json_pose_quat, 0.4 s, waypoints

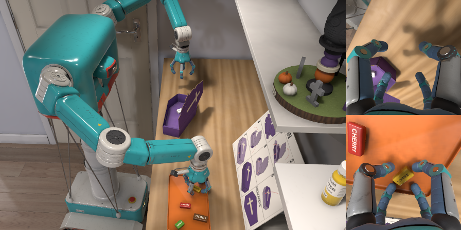R 551 -349 22, 0 0 -100, 41 91 0, 43, tips 0 -28 123, 28 0 123, 0 28 123, -28 0 123. L 420 276 120, 2 0 -100, -2 100 0, 70, tips 0 42 123, 41 0 124, 0 -42 123, -42 0 123. Base. Camera 558 -1050 998, -10 74 -66, 99 14 1
{"right": {"position": [0.551, -0.349, 0.022], "rotation": [0.002, -0.208, -0.978, 0.001], "gripper": 0.043, "thumb": [0.000, -0.028, 0.123], "index": [0.028, 0.000, 0.123], "middle": [0.000, 0.028, 0.123], "ring": [-0.028, 0.000, 0.123]}, "left": {"position": [0.420, 0.276, 0.120], "rotation": [0.009, -0.012, 1.000, 0.001], "gripper": 0.070, "thumb": [0.000, 0.042, 0.123], "index": [0.041, 0.000, 0.124], "middle": [0.000, -0.042, 0.123], "ring": [-0.042, 0.000, 0.123]}, "base": [0.000, 0.000, 0.000]}

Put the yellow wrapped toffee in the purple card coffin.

{"right": {"position": [0.551, -0.349, 0.019], "rotation": [0.001, -0.208, -0.978, 0.001], "gripper": 0.042, "thumb": [0.000, -0.026, 0.123], "index": [0.026, 0.000, 0.123], "middle": [0.000, 0.027, 0.123], "ring": [-0.026, 0.000, 0.123]}}
